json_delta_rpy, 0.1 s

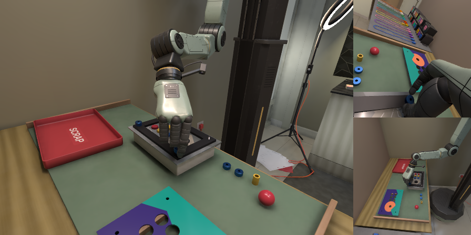R 398 452 895, -1 0 -100, 16 99 0, 13, tips 20 34 149, 21 79 150, 8 54 83, -14 49 75. Base. Camera 526 861 1166, -26 -87 -41, -96 27 3

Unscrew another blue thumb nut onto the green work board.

{"arm": {"position": {"x": 0.0, "y": -0.4, "z": 0.1}, "rotation": {"roll": -0.1, "pitch": 0.0, "yaw": -5.7}, "middle": {"middle_x": 0.0, "middle_y": -0.1, "middle_z": 1.2}}}
